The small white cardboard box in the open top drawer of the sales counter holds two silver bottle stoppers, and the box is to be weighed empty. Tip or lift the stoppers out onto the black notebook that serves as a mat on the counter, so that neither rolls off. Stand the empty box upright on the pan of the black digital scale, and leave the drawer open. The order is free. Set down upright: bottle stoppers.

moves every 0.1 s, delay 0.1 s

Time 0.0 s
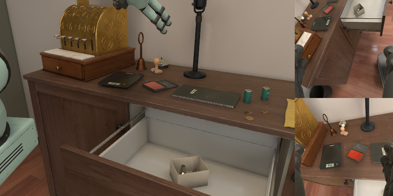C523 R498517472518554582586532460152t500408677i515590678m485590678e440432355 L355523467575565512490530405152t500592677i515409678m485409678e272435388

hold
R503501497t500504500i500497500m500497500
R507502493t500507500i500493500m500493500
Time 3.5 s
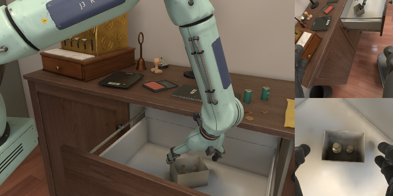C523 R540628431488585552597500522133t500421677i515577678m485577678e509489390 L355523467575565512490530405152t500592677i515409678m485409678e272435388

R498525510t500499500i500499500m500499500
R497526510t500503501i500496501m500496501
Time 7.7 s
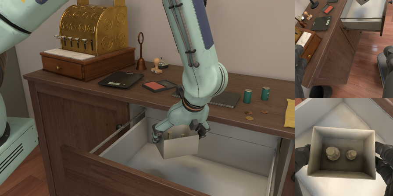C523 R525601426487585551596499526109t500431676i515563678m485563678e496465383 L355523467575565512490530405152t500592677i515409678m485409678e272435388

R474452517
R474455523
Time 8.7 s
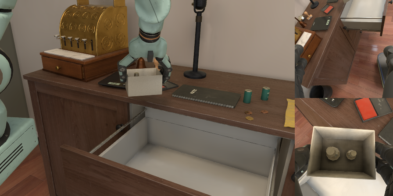C523 R498565461491585552599500517109t500431676i515563678m485563678e467441378 L355523467575565512490530405152t500592677i515409678m485409678e272435388

R481490544500510500500
R483493541500510500500
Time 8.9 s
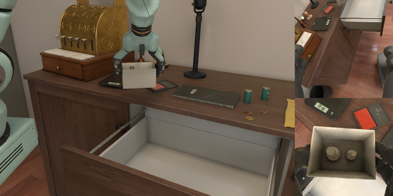C523 R493562473495585553600500509109t500431676i515563678m485563678e465440382 L355523467575565512490530405152t500592677i515409678m485409678e272435388

R485495539501510500500
R486497536501509500500
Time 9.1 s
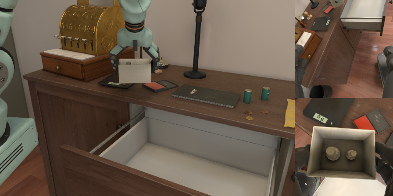C523 R490561482499585553600500501109t500431676i515563678m485563678e464441386 L355523467575565512490530405152t500592677i515409678m485409678e272435388

R487498534500509500500
R488499534500509500500e489502527
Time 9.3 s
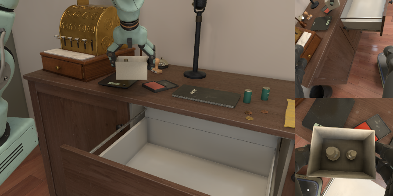C523 R488561487502585553600500497109t500431676i515563678m485563678e463441389 L355523467575565512490530405152t500592677i515409678m485409678e272435388

R487500535500510500500e486503530
R488502536500511500500e481503534
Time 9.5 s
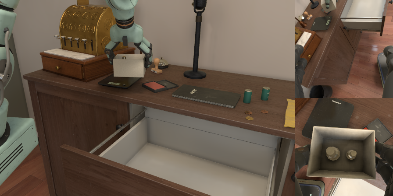C523 R485561496506585552599500488109t500431676i515563678m485563678e460442398 L355523467575565512490530405152t500592677i515409678m485409678e272435388

R487503538501512500500e475504538
R485505543501513500500e469508545
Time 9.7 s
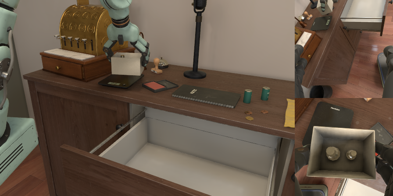C523 R483562504510585552598500480109t500431676i515563678m485563678e455443406 L355523467575565512490530405152t500592677i515409678m485409678e272435388

R484508548500513500500e462513551
R485513551500511499500e463519552
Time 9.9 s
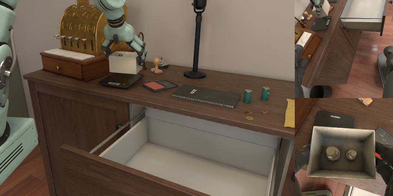C523 R480563514515585551596501471109t500431676i515563678m485563678e447445416 L355523467575565512490530405152t500592677i515409678m485409678e272435388

R486517548501508499500
R489521537501504500500
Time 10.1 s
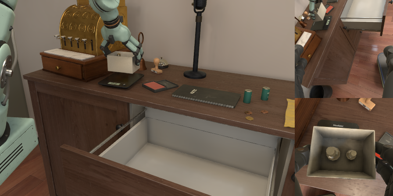C523 R476567525518585550594500466109t500431676i515563678m485563678e441450427 L355523468575565512490530405152t500592677i515409678m485409678e272435388

R493523525
R498521512
